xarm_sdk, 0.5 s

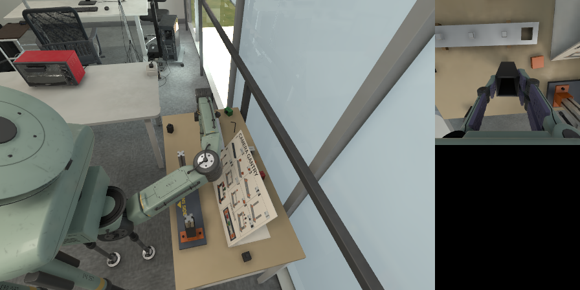R 575 476 130, 0 1 -100, -4 -100 -1, 37. Base. Camera 506 -305 939, 12 64 -76, 99 -14 4
arm.set_servo_cartesian([574.6, 476.3, 129.8, -179.7, 0.0, -2.1])
arm.set_gripper_position(265)
base.move(0.0, 0.0, 0.0)

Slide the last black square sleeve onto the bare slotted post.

arm.set_servo_cartesian([581.0, 375.2, 223.4, -179.6, -0.1, 0.2])
arm.set_gripper_position(204)
base.move(-0.1, 0.0, 0.0)
